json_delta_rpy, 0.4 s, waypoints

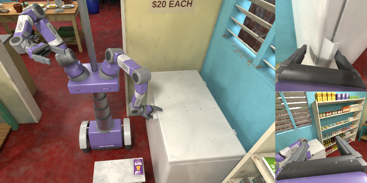R 374 -97 1444, 44 89 -8, 90 -44 4, 94. L 269 477 830, -14 83 -54, -1 -54 -84, 94. Camera 1155 232 1893, -74 7 -67, 9 100 1

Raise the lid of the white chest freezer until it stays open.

{"right": {"position": {"x": 0.0, "y": -0.3, "z": 0.0}}, "left": {"position": {"x": 0.0, "y": 3.7, "z": 33.8}, "rotation": {"roll": -0.8, "pitch": 0.3, "yaw": 0.9}}}
